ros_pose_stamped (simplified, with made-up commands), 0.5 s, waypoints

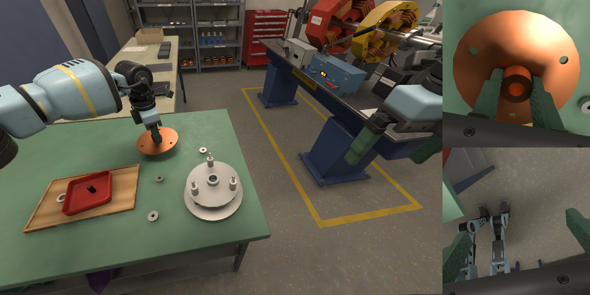R 377 -300 232, -1 0 -100, 0 -100 0, 110. L 637 212 66, 0 -1 -100, -87 -50 0, 31. Base. Camera 190 -2 449, 71 -2 -70, -3 -100 0
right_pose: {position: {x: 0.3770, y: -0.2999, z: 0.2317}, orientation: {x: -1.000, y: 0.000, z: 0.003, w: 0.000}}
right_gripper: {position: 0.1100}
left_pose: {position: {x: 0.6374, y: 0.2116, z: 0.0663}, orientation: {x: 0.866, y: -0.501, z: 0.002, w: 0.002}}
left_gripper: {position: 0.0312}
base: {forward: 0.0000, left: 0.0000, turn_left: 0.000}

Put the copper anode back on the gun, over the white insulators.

right_pose: {position: {x: 0.3761, y: -0.3003, z: 0.2315}, orientation: {x: -1.000, y: 0.000, z: 0.003, w: 0.000}}
left_pose: {position: {x: 0.5363, y: 0.1079, z: 0.1519}, orientation: {x: 0.866, y: -0.500, z: 0.003, w: 0.002}}
left_gripper: {position: 0.0000}
base: {forward: -0.0001, left: 0.0000, turn_left: 0.000}
